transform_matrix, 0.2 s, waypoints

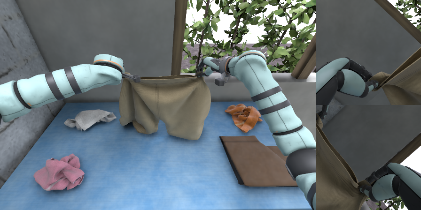R 661 -172 1199, 46 24 -86, 75 41 52, 0, tips 18 39 102, 18 51 107, 4 37 102. L 660 146 1200, 51 7 -86, -85 -12 -52, 0, tips 21 -37 103, 19 -51 106, 4 -43 102. Base. Head 0 35. Camera 105 0 1480, 79 0 -62, 0 -100 0
right matrix: -0.472 0.754 0.457 0.661 0.881 0.406 0.242 -0.172 -0.003 0.517 -0.856 1.199; gripper: 0.000; thumb: 0.018 0.039 0.102; index: 0.018 0.051 0.107; middle: 0.004 0.037 0.102
left matrix: 0.135 -0.848 0.512 0.660 -0.991 -0.116 0.070 0.146 0.000 -0.516 -0.856 1.200; gripper: 0.000; thumb: 0.021 -0.037 0.103; index: 0.019 -0.051 0.106; middle: 0.004 -0.043 0.102
base: 0.000 0.000 0.000
head: -0.001 0.619

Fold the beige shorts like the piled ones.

right matrix: -0.479 0.761 0.436 0.631 0.878 0.418 0.234 -0.173 -0.004 0.495 -0.869 1.176; thumb: 0.019 0.072 0.079; index: 0.015 0.016 0.087; middle: 0.004 0.031 0.097
left matrix: 0.126 -0.863 0.489 0.632 -0.992 -0.108 0.066 0.148 -0.004 -0.493 -0.870 1.175; thumb: 0.020 -0.071 0.079; index: 0.015 -0.020 0.088; middle: 0.004 -0.036 0.098
